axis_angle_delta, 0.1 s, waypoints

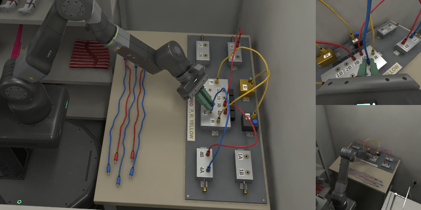R 725 -50 874, 64 -42 -64, -54 -84 0, 10. Base. Camera 584 -811 1948, -3 57 -82, 100 5 0

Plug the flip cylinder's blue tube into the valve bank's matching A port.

position: 0.0 -0.1 -1.2; rotation: 0.71 0.27 -0.65 0.5; gripper: 0.0
base: 0.0 0.1 0.0
